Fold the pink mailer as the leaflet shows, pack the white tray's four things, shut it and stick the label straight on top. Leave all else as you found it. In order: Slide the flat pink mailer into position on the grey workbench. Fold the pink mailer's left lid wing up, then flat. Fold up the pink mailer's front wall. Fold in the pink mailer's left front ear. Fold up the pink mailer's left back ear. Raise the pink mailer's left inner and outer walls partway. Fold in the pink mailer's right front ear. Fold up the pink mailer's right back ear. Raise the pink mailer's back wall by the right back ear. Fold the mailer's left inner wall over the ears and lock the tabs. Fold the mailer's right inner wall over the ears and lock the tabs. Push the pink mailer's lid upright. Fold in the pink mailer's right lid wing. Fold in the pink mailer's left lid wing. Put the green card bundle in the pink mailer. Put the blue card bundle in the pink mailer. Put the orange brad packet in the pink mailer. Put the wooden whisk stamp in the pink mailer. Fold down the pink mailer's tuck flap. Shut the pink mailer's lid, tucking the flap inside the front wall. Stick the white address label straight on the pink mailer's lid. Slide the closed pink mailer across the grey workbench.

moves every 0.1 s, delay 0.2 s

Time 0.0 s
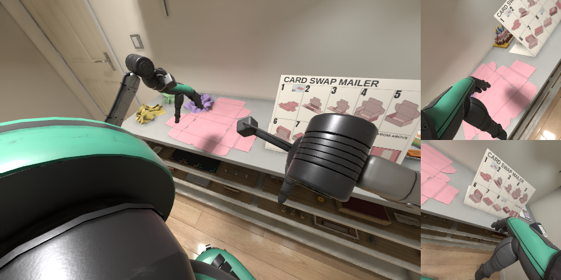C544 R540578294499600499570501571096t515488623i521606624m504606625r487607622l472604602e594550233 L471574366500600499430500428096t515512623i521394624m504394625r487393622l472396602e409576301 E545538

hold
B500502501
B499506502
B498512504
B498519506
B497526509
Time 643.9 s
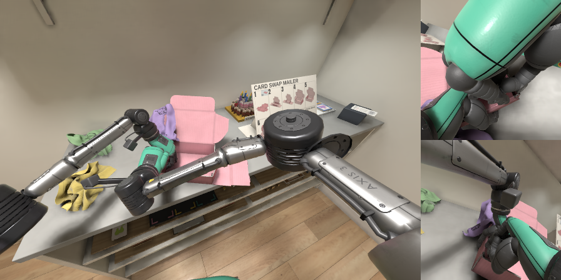C541 R449600331478587545506455589000t521544580i518546624m506544574r490540566l478539560e539545302 L453616344471596500404471499026t513474624i523433624m507435625r490457556l478458551e407568273 E494533

hold
Ri500499500
Ri500497499
R499499500i500499500 L500501500t501492498
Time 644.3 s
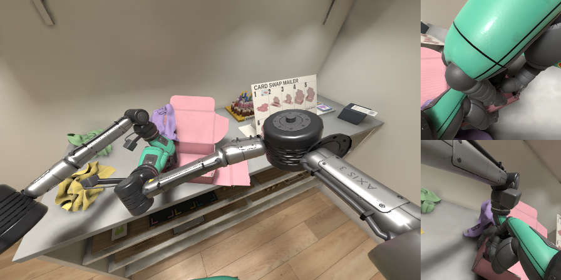C541 R449600331478587545506455589000t521544580i517548624m506544574r490540566l478539560e539545302 L453616344471596499404471499026t513475624i523433625m507434625r490457556l478458551e407568273 E494533

R497498501i500501500 L500502500
R495499501e498507499
R495501500e498512498
R496504500e499513498 Lt502492499i500502500m499508497
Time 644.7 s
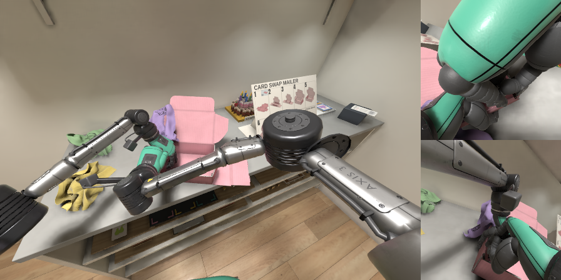C541 R448599331478587545506455589000t521544580i518546624m506544574r490540566l478539560e538545302 L453616344471596499404471499026t513475623i523433624m507435625r490457556l478458551e407568273 E494533

R498505500i500502501e500512498
R500507499e502512498
R502506500e504511498 Lm500509496
R504506500 Lt502492498i499502500m500508496
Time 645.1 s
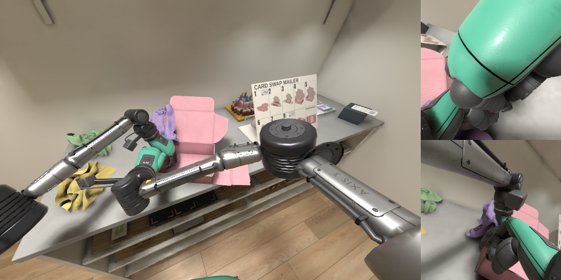C541 R447601331478587544506456589000t521544580i518547624m506544574r490540566l478539560e538550301 L453616343471596499404471499026t514475624i523433624m506435625r490457556l478458551e407568273 E494533

R505507500i499501500
R504507500
R504507501
Ri499502501
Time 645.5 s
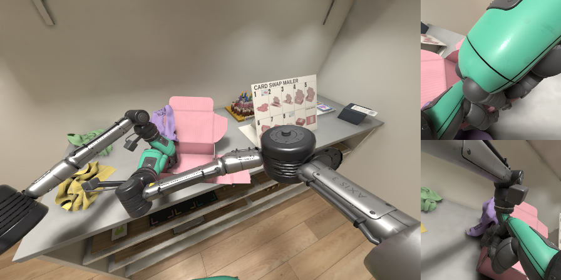C541 R447603331478586545506455589000t521544580i517547624m506544574r490540566l478539560e539553301 L453617344471596499404471499026t515474623i523433625m507434625r490457556l478458551e407568273 E494533

Ri499501501
Ri499502500
R504506501i499500500
L499498500
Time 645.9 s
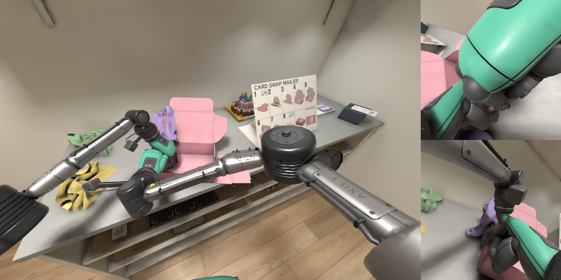C541 R447603331477586545506455589000t521544580i517548625m506544574r490540566l478539560e539553301 L453617344471596499404471499026t514474623i523432625m507433625r490457556l478458551e407568273 E494533

hold
hold
Ri500499500
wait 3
L499498500501503501500
Ri500498499 L499498500501506502500
L500498500500508503500
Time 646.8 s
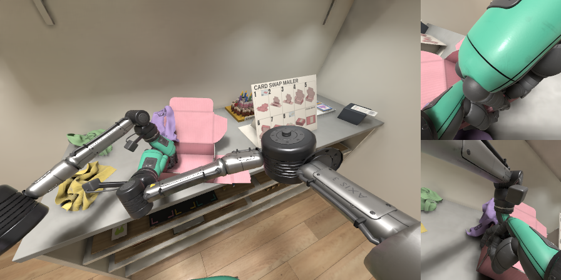C541 R448603331477586545506455589000t521544580i517549625m506544574r490540566l478539560e539553301 L453617344471596500404471499026t514474623i523432625m507433625r490457556l478458551e407568273 E494533

Ri500497499 L500497500500508504500
Ri500498499 L500497499500509503500
Ri500499500 L499497499500509503500
Ri500497499 L499497499500508504500
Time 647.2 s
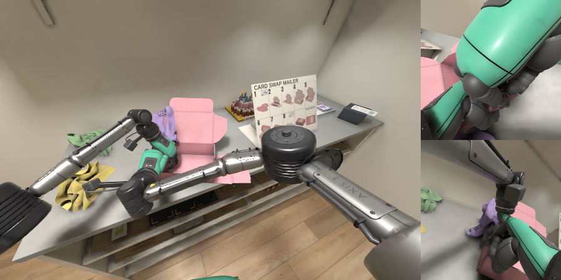C541 R448603331477586545506455589000t521544580i517549625m506544574r490540566l478539560e540553301 L453617344468595503406468509027t516474623i522431625m506433625r490457556l478458551e408568274 E494533

L500496500500508504500
Ri500498499
Lt496493499
Ri500498499 L499497499
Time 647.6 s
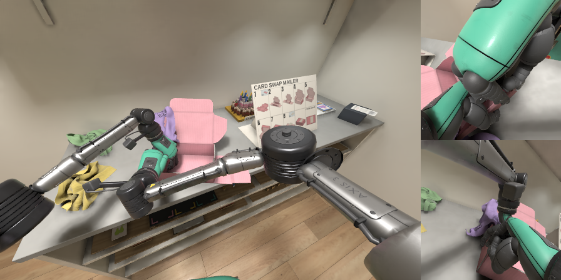C541 R448603331477586545506455589000t521544580i517548625m506544574r490540566l478539560e540553301 L453617344466594506408466519028t518474623i522430625m506432625r490457556l478458551e409567275 E494533

Ri500499500
Ri499500500
Ri500499500 Lt495494498i501506499
Ri500498499
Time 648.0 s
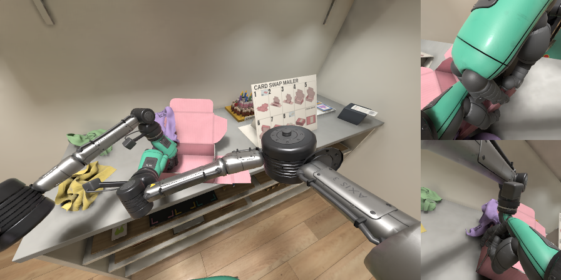C541 R448603331478586545506455589000t521544580i517548625m506544574r490540566l478539560e540553301 L453617344466594507408466519028t518474623i522429625m506432626r490457556l478458551e409567275 E494533

hold
hold
R502504500i500499500
R501501499
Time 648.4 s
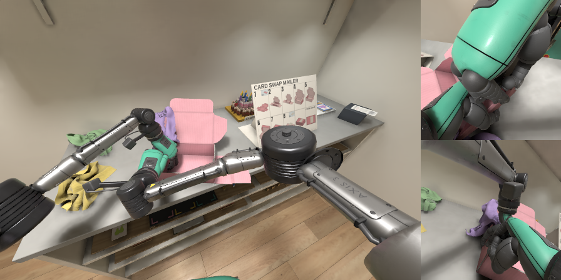C541 R448603331477586545506455589000t521544580i517548624m506544574r490540566l478539560e540553301 L453617344466594507408466519028t517474623i522429625m506432626r490457556l478458551e409567275 E494533

R500498499i500498499 L500498500t495494499i502506500m499511495
R500496500 L500499500
R501494500i500497499
R503493500i499500500 L499501499
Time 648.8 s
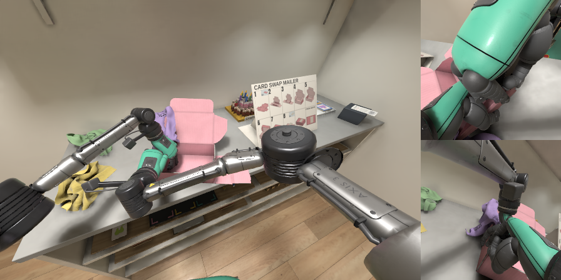C541 R448602331478587545506455589000t521544580i517548625m506544574r490540566l478539560e539552301 L453616344466594507408465519028t516474623i523430625m506433625r490457556l478458551e409567275 E494533

R503494500i500499500
R503496500
Ri500501500
hold
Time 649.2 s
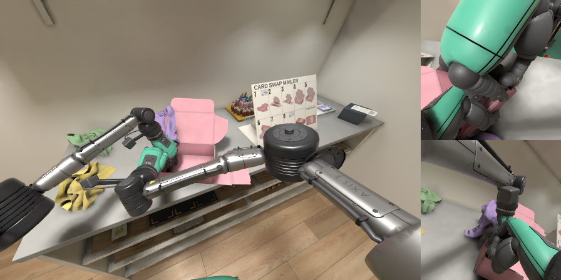C541 R449600331478587545506455589000t521544580i517546624m506544574r490540566l478539560e541551302 L453616344466594507408466519028t515475623i523431625m506433625r490457556l478458551e409567275 E494533

hold
Lt495492499m500511495
hold
hold
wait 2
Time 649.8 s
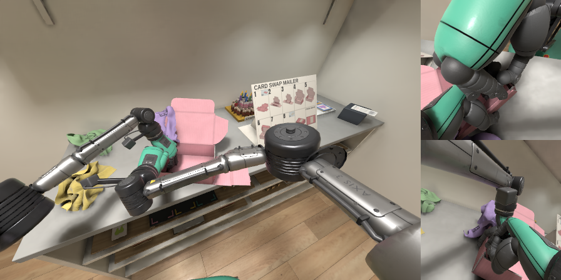C541 R449600331478587545506455589000t521544580i518545624m506544574r490540566l478539560e541551302 L453616344467594507408466519029t514476624i523431625m506433625r490457556l478458551e409567275 E494533

R500503499 Lt497493498i501503500m500508496
R501506499
R501508500 Lt498494499
R502508500 Lt498495499m500507497
R502509500
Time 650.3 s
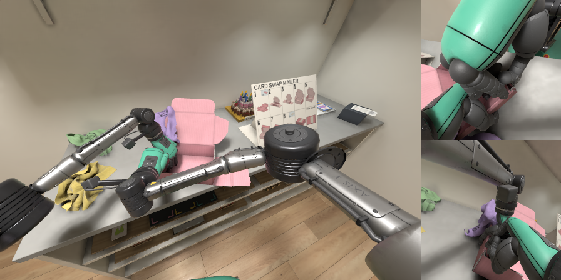C541 R449601331478587545506455589000t521544580i518545624m506544574r490540566l478539560e541552301 L453617343466594507408466519029t514476623i523431625m506433625r490457556l478458551e409567275 E494533

R503511500i500501500
R503514501e500502500
R504516501i499501500
R504518501
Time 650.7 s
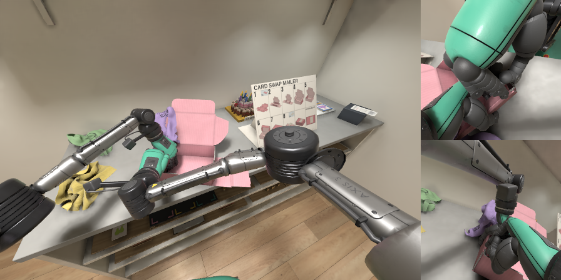C541 R449602331477586546506454589000t521544580i518546624m506544574r490540566l478539560e541553302 L453617344466594507408466519030t514476623i523431625m507432625r490457556l478458551e409567276 E494533

R504519502i499501500
R505520502i499501501 Lt499495500i501503500
Ri499502501
hold
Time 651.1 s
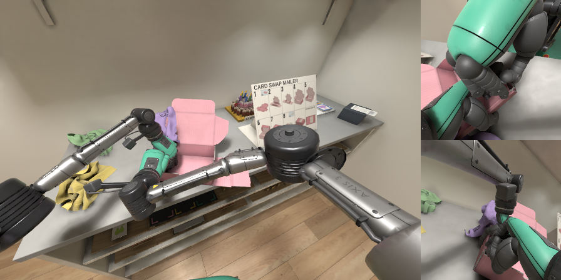C541 R449602330476585546506454588000t521544580i517548625m506544574r490540566l478539560e541553302 L453617344466594507408466519030t513477623i523430625m507432625r490457556l478458551e409567276 E494533

Lt500494499
hold
Ri500498499
Ri500497499 Lr499501502
Ri500498499 Lt500496500i500502500m499504498
Ri500499500
Ri500497499 Lm500505498r500500502
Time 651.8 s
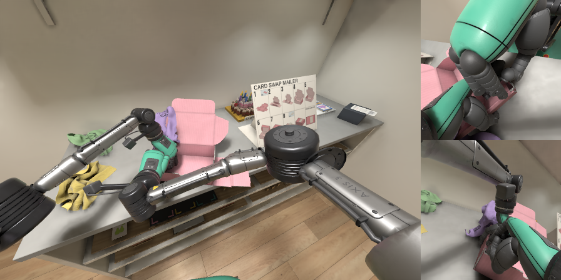C541 R449602330476585547506453588000t521544580i517551625m506544574r490540566l478539560e541553302 L453617344466594507408465519030t514477624i523430625m507432626r490457557l478458551e409567276 E494533

Ri500495498 Li501502500
Ri500496499 Lr500500502
Li501501500m500504499r500500502
Lt499495499r500500502
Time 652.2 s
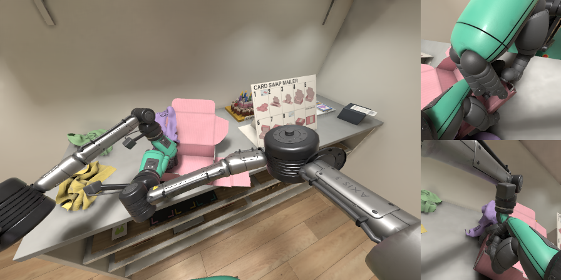C541 R449602330476585547506453588000t521544580i517550625m506544574r490540566l478539560e541553302 L453617344466594507408465520032t514478624i522430625m506431626r490458559l478458551e409567276 E494533

Ri500494498
hold
hold
Lr500500508
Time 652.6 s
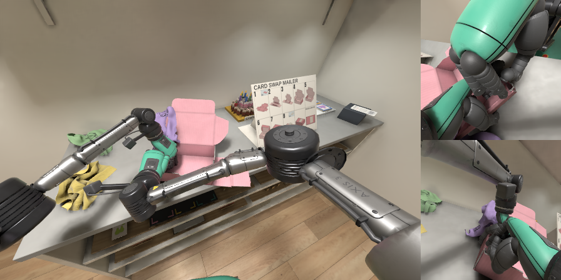C541 R449602330476585547506453588000t521544580i517550625m506544574r490540566l478539560e541553302 L453617344466594507408465520031t514477624i522429625m506431626r490458561l478458551e409567276 E494533

hold
Ri501494498 Lr500501507
Lr500502505
Lr500503504
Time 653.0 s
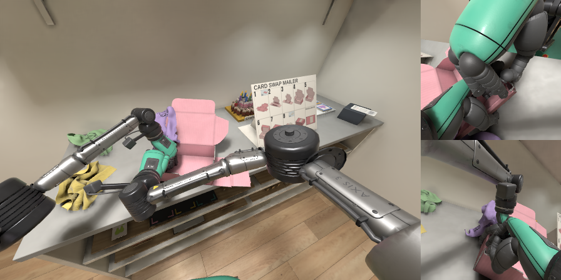C541 R449602330476585547506453588000t521544580i517549625m506544574r490540566l478539560e541553302 L453617344466594507408465520031t514477624i522429625m506431626r490458568l478458551e409567276 E494533

Lr500503504
R504519504 Lr500504502
Lr500502504
Lr500501505
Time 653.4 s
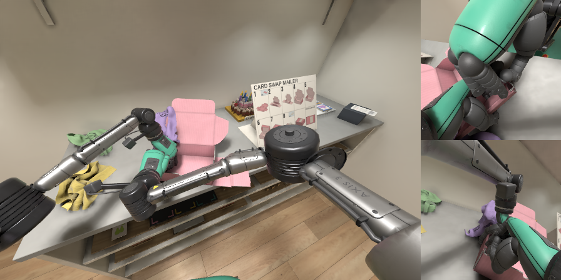C541 R449602330476585547506453588000t521544580i517548625m506544574r490540566l478539560e541553302 L453617344466594507408465520031t514477624i522429625m506431626r490463574l479458551e409567276 E494533

Lr500501506
Ri500495498 Lr500501505
Lr500501505
Ri500494498 Lr500501505
Lr500501505
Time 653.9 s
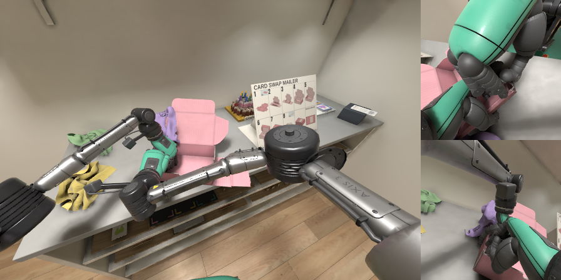C541 R449602331476585547506453588000t521544580i517548624m506544574r490540566l478539560e541553302 L453617344466594507408465520031t514477624i522429625m506431626r490465581l479458551e409567276 E494533

Lr501500505
Ri500496498 Lr501500506
Lr501499506
Ri500497499 Lr500499507
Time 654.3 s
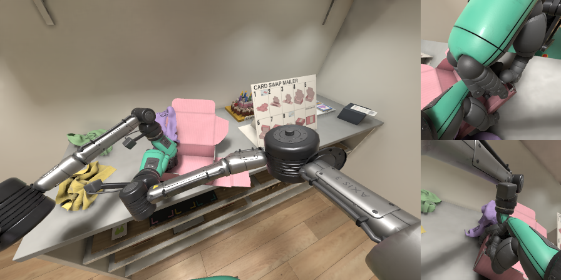C541 R449602331476585547506453588000t521544580i517547624m506544574r490540566l478539560e541553302 L453616344465594507409465520032t514477624i523429625m506431626r491465583l479458551e409567276 E494533

Lr500498507
Lr499498507
hold
Ri500498499 Lr498493511
hold
Ri499498499 Lr499492511
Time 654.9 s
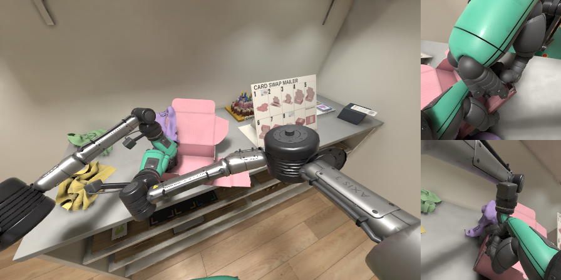C541 R449602331476585547506453588000t521544580i517548624m506544574r490540566l478539560e541553302 L453616344465593507409465520033t514478624i523429625m506431626r490463586l479458551e409567276 E494533

Ri499499499 Lr499492510
Ri499500499 Lr499491510
Lr498494508
Ri499501500
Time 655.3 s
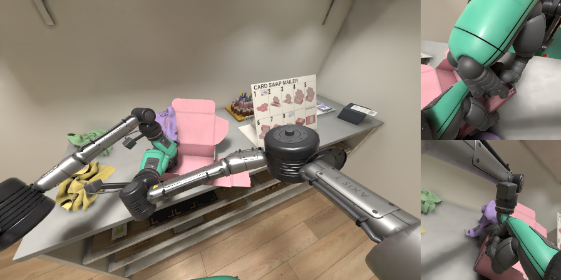C541 R449602331476585547506453588000t521544580i517548624m506544574r490540566l478539560e541553302 L453616344465594507409465520033t514478624i523429625m506431626r489454594l479458551e409567276 E494533

hold
Ri499502500
Ri498502500
Ri498503500
hold
R504519504i498503501 Lt500499500i500495500m500495500r500500504
Ri498504501 Lt501500500i499486500m499489499r500502504
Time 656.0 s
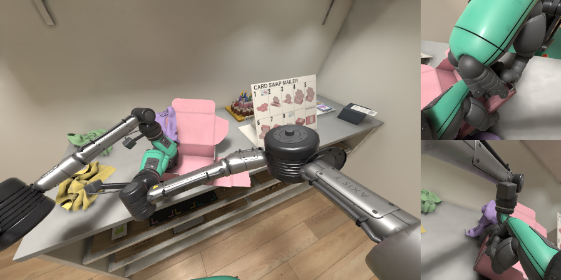C541 R449602330476585546506454588000t521544580i517549625m506544574r490540566l478539560e541553302 L453616344466594507409465520033t514478624i523429625m506431626r488452596l479458551e409567276 E494533

Lt500499500i498485500m498491498r502508500
Ri499502500 Lt500499500i497484499m498489498r502508500
Li498484499m500495500r502508500
Ri498502500 Li500484499m501499501r501507500
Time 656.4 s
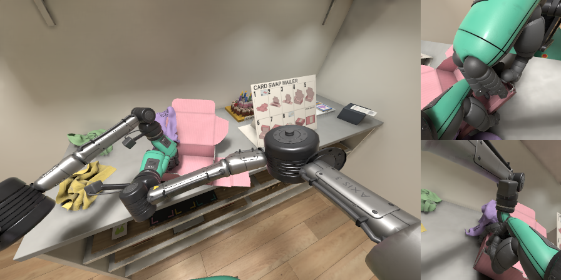C541 R449602330476585546506454588000t521544580i517551625m506544574r490540566l478539560e541553303 L453616344465594507409465521044t514479624i521420625m505421625r489454599l479458551e409567277 E494533

Li502488500r501505502
hold
hold
Ri498503500
